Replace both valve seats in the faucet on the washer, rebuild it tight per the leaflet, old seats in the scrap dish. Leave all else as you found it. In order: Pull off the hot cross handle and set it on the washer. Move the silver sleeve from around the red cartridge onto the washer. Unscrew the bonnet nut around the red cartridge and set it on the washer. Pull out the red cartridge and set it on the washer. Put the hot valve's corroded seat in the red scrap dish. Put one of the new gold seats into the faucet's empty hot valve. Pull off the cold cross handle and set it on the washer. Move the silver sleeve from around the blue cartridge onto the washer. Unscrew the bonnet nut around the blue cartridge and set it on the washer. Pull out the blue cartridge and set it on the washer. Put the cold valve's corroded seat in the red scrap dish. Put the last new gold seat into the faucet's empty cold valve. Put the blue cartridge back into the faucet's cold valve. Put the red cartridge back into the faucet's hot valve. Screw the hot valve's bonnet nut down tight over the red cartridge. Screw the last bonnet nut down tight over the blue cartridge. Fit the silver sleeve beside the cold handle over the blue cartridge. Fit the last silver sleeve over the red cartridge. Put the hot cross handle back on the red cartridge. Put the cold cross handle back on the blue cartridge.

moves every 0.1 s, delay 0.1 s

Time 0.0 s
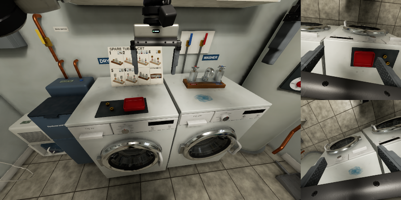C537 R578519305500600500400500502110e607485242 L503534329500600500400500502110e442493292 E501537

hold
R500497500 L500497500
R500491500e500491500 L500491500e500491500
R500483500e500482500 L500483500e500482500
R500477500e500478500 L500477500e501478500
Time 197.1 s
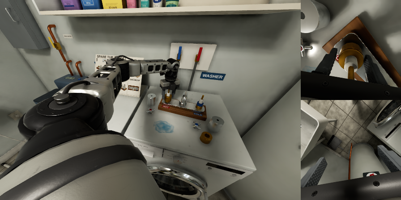C538 R609518210500600500442500581110e576484149 L528602384500600500594500533058e466540348 E555538

L500499500500500500460
L500500500500500500460
L500500500500500500460
L500500500500500500490
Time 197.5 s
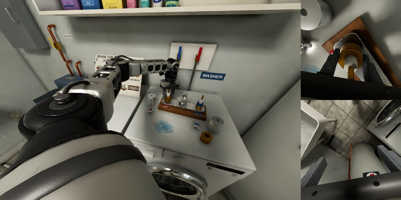C538 R609518210500600500442500581110e576484149 L528602384500600500593500536047e466540348 E555538

L500500500500502500490
L500500500500517500490
L500500500500536500500
L500500500500546500500
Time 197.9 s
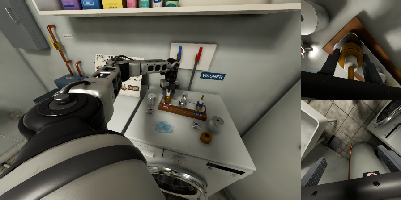C538 R609518210500600500442500581110e576484149 L528602384500600500598500518047e466540348 E555538

L500500500500549500500
L500500500500549500500
L500500500500549500500e500496500
L499500500500549500500
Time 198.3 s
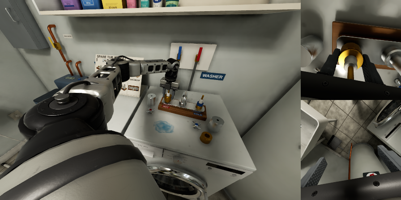C538 R609518210500600500442500581110e576484149 L528602384500600500590500455047e466541348 E555538

L499500500500548500500
L499500500500548500500
L499500500500549500500
L499500500499549500500
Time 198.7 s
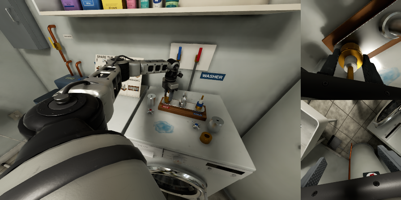C538 R609519210500600500442500581110e576484149 L528603384500600500536500407047e466540348 E555538

L499500500499549500500
L499500500499549500500
L499500500499548500500
L499500500499548500500
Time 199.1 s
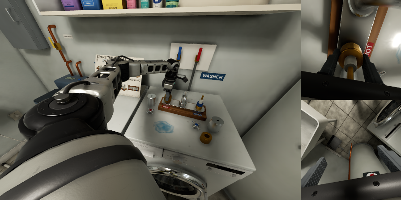C538 R609519210500600500442500581110e576484149 L528603384500600500455500411047e466541348 E555538

L499500500499548500500
L499500500499545500500
L499500500499540500500
L499500500500532500500e501497501
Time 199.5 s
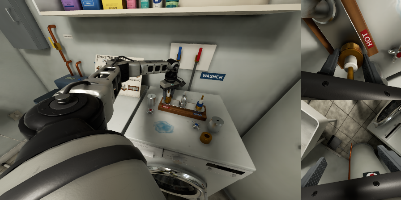C538 R609519210500600500442500581110e576484149 L528603384500600500408500460047e466541348 E555538

L499500501500526500500
L500500501500522500500
L500500501500519500500
L500500500500513500500
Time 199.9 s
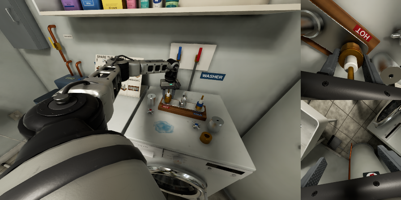C538 R609519210500600500442500581110e576484149 L528603385500600500400500495047e466540348 E555538

hold
hold
L500500499499503500513
hold
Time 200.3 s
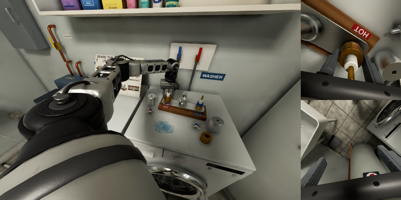C538 R609519210500600500442500581110e576484149 L528603385500600501400500502048e466540348 E555538

L500499499
L500492499
L500482500500500500500
L501473499500494500500
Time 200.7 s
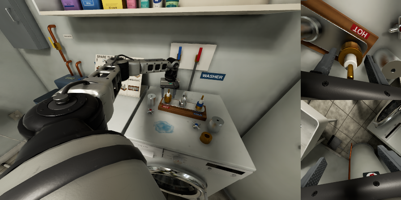C538 R609519210500600500442500581110e576484149 L528601384500600500400500504061e466540348 E555538

L502466497500488500500
L506460491500485500500
L511458483500485500500
L517465473500485501500
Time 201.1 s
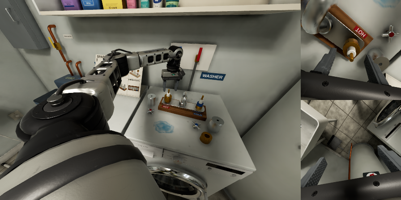C538 R609519210500600500442500581110e576484149 L530584381501600500401501486061e466535348 E555538

L521475465500485501500
L525487459500485500500e513494500
L526497457500485500503e513494499
L526506457500485500500e516498499
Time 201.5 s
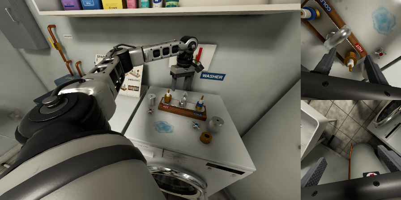C538 R609518210500600500442500581110e576484149 L540575366500600500407500464062e470531348 E555538

L526511458499484500500e519504499
L526516459499484500500
L525520460500485500500
L524523460500485500500
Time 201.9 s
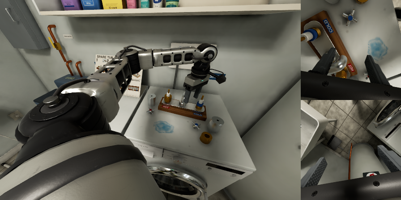C538 R609519210500600500442500581110e576484149 L551581347500600500418500443064e478532348 E555538

L523525462500484500500
L522527463500484499500
L521529464500485499500
L520532468500485500500
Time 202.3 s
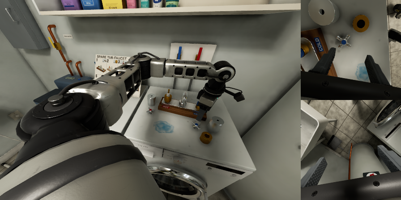C538 R609519210500600500442500581110e576484149 L561592330500600500433500425064e490537345 E555538

L518534472500485500500
L512530480499485500500
L506522490500485499500
L502512496500490499500
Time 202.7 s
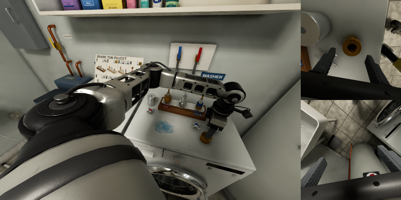C538 R609519210500600500442500581110e576484149 L568604320499600500450500414064e499543341 E555538

L501504499
L500501500500499500500
L500500500
hold
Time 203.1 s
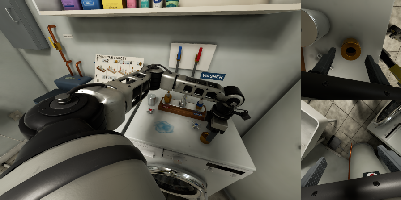C538 R609519210500600500442500581110e576484149 L568608319500600500458500409064e500545341 E555538

L500500500
L500508500
L500518500
L500519500
L500514500
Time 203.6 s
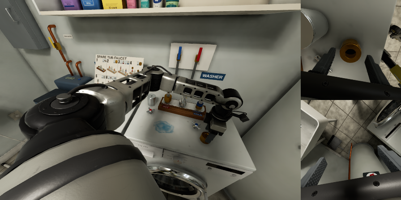C538 R609519210500600500442500581110e576484149 L568612319500600500458500409064e500547340 E555538

L500509500
L500506500
L500504500
hold
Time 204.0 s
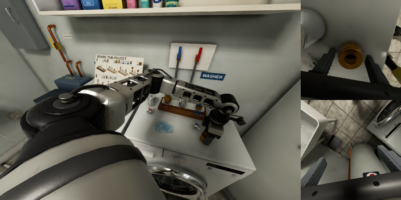C538 R609519210500600500442500581110e576484149 L568616319500600500458500409064e500549340 E555538

hold
L500500500500500500460
L500500500500500500460
L500500500500500500460
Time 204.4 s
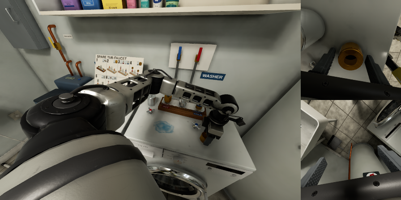C538 R609519210500600500442500581110e576484149 L568617319500600500458500409060e500549340 E555538

L500499500500500500490
L500499500500500500490
L500499500500500500490
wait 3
L500500500
Le502496500
hold
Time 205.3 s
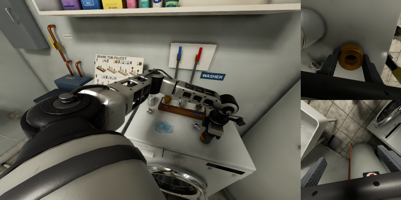C538 R609519210500600500442500581110e576484149 L568617319500600500458500409047e500549340 E555538

hold
L500493500
L500485501500499500500
L500479502500492500500
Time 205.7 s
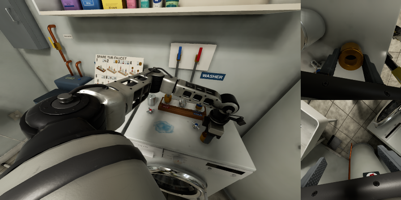C538 R609519210500600500442500581110e576484149 L568615319500600500458500409047e501548340 E555538

L501475504500485500500
L502469512500481500500
L503465520500481500500
L504465526500481500500
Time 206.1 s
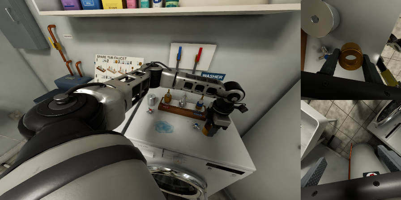C538 R609519210500600500442500581110e576484149 L569605322500600500477500403047e500543341 E555538

L504468529500481500500
L505471532500481500500
L505473535500481500500
L506476536500481500500
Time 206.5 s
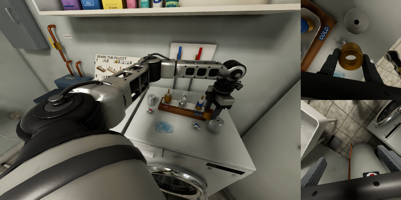C538 R609519210500600500442500581110e576484149 L571589336500600500510500400047e499537342 E555538

L506478538501481500500
L506480539501481500500
L506483540500481500500
L506488539500482500500
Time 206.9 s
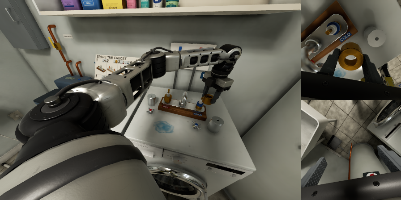C538 R609519210500600500442500581110e576484149 L573580353500600499538499408047e502532340 E555538

L506494536501482500500
L504501525501481500500
L502507513501479500500
L501506506501468500500
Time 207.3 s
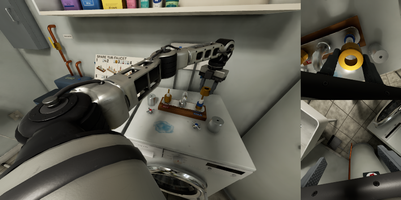C538 R609519210500600500442500581110e576484149 L575578366500600499560499420047e510530335 E555538

L500502502501456500500
L500500500500451500500
L500500499500450500500
L500500499500450501500
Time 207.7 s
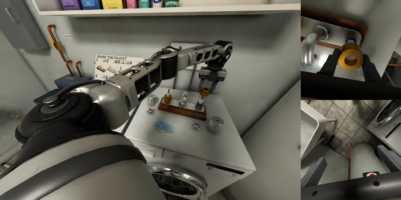C538 R609519210500600500442500581110e576484149 L575579367500600500598500478047e511531335 E555538

L500499500500450501500
L500499500500450500500
L500499500500450500500
L499500500500449500500
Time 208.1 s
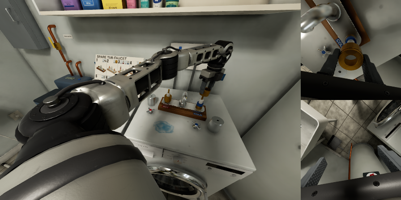C538 R609519210500600500442500581110e576484149 L575579367500600500586500552047e511531335 E555538

L500500499500449500500
L500499500500450500500
L500499500500453500500
L500499500500471500500
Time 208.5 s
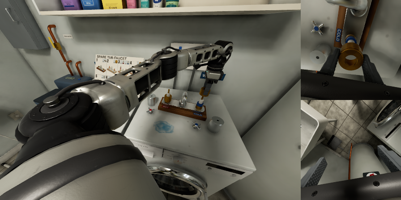C538 R609519210500600500442500581110e576484149 L575579367500600500535500594047e511531335 E555538

L500500500500490500500
hold
hold
L500511500
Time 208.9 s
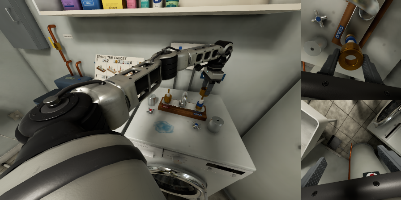C538 R609519210500600500442500581110e576484149 L575579367500600500509500600047e511531335 E555538

L500524500
L500533500
L500535500
L500529500
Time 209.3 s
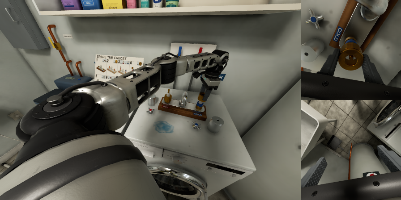C538 R609519210500600500442500581110e576484149 L575591367500600500509500600047e511536335 E555538

L500520500
L500514500
L500512500
L500510500
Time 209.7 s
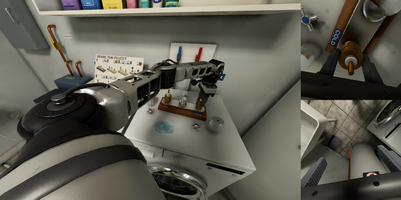C538 R609519210500600500442500581110e576484149 L575600367500600500509500600047e511541335 E555538

L500508500
hold
hold
hold
L500503500500522500500
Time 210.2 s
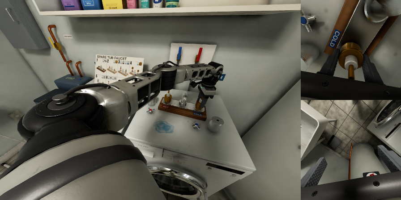C538 R609519210500600500442500581110e576484150 L575602367500600500509500600047e511542335 E555538

L500503500500544500500
L500503500500552500500
L500503500500554500500
L500503500500554500500
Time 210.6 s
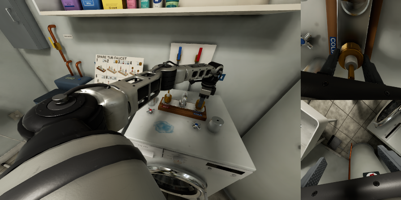C538 R609519210500600500442500581110e576484150 L575602367500600500557500582047e511542335 E555538

L500503500500554500500
L500503500500554500500
L500503500500553500500
L500503500500553500500
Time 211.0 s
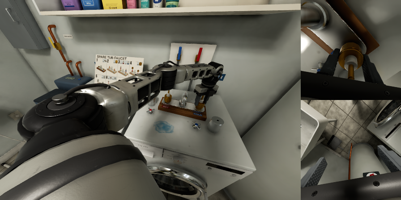C538 R609519210500600500442500581110e576484150 L575602367500600500599500515047e511542335 E555538

L500503500500554500500
L500503500500554500500
L500503500500554500500
L500503500500554500500
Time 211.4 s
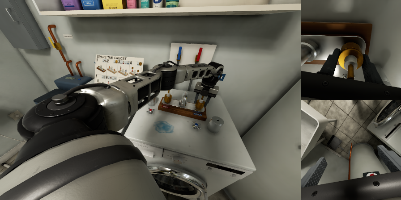C538 R609519210500600500442500581110e576484150 L575602367500600500579500439047e511542335 E555538

L500503500499553500500
L500503500499553500500
L500503500499554500500
L500503500499554500500
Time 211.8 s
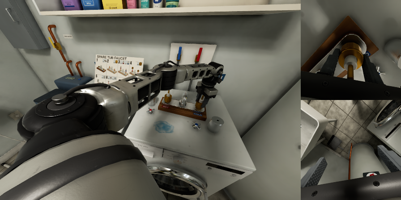C538 R609519210500600500442500581110e576484150 L575602367500600500511500401047e512542335 E555538

L500503500499554500500
L500503500499554500500
L500503500499553500500
L500503500500553500500
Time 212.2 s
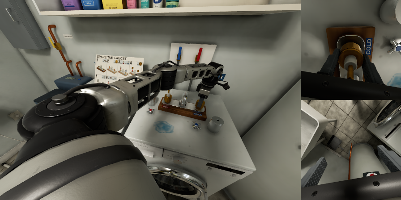C538 R609519210500600500442500581110e576484150 L575602367500600500436500424047e511542335 E555538

L500503500500554500500
L500503500500554500500
L500503500500554500500
L500503500500553500500
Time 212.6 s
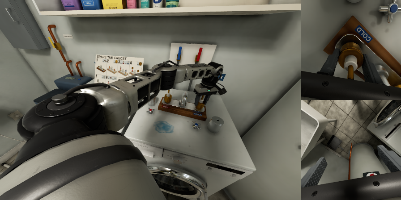C538 R609519210500600500442500581110e576484150 L575602367500600500400500493047e511542335 E555538

L500503500500550500500
L500503500500532500500
hold
hold
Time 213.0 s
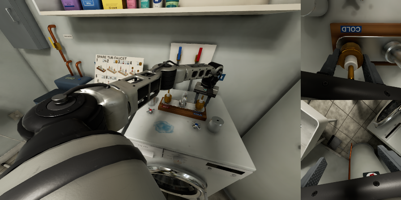C538 R609519210500600500442500581110e576484150 L575602367500600500417500556047e511541335 E555538

hold
L500500500
hold
hold
hold
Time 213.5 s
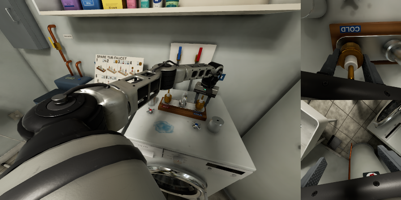C538 R609519210500600500442500581110e576484149 L575602367500600500418500557047e511541335 E555538

L500500500500500500511
hold
hold
hold
L500501500500492500500
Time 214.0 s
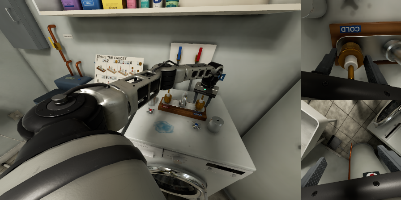C538 R609519210500600500442500581110e576484149 L575602367500600500418500557058e511541335 E555538

L500502500500472500500
L500503500500456500500
L500501500500450500500
L500500500500448500500
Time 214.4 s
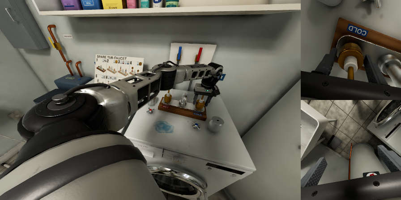C538 R609519210500600500442500581110e576484149 L575603367500600500403500523058e511542335 E555538

L500499500500448500500
L500500500500449500500
L500500500500449500500
L500500500500448500500
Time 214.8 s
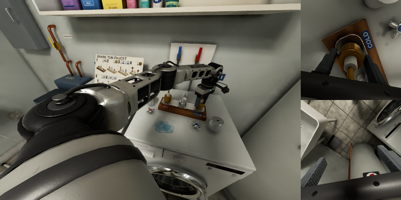C538 R609519210500600500442500581110e576484149 L575603367500600500420500439058e511542335 E555538

L500499500500448500500
L500499500500449500500
L500500500500449500500
L500500500500449500500
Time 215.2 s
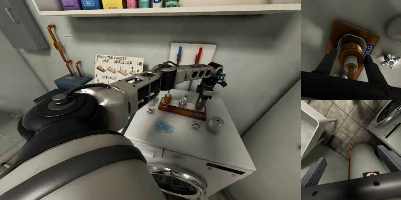C538 R609519210500600500442500581110e576484149 L575602367500600500487500401058e511542335 E555538

L500500500500449500500
L500499500500448500500
L500500500500448500500
L500500500500449500500
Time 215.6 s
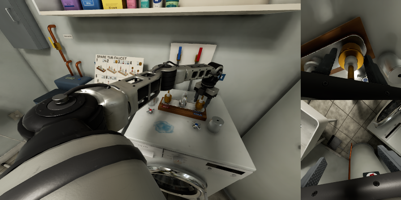C538 R609519210500600500442500581110e576484149 L575602367500600500561500421058e511542335 E555538

L500500500500449500500
L500499500500448500500
L500500500500448501500
L500500500500449501500
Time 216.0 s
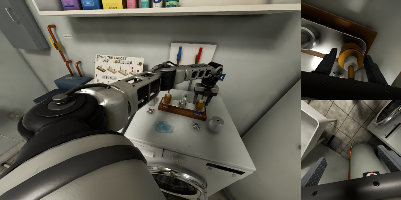C538 R609519210500600500442500581110e576484149 L575602367500600500599500487058e511542335 E555538

L500500500500449500500
L500499500500448500500
L500499500500448500500
L500500500500449500500
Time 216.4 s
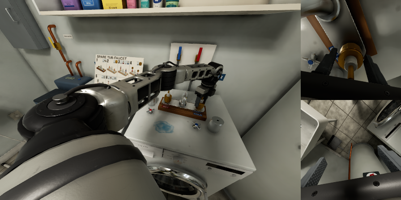C538 R609519210500600500442500581110e576484149 L575602367500600500579500561058e511542335 E555538

L500500500500449500500
L500500500500457500500
L500500500500477500500
L500500500500493500500
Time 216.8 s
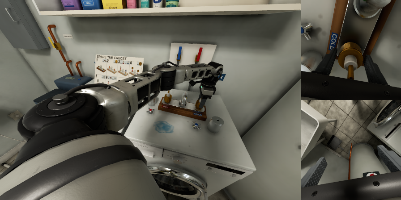C538 R609519210500600500442500581110e576484149 L575602367500600500524500597058e511542335 E555538

hold
L500500500500500500460
L500500500500501500460
L500500500500501500460
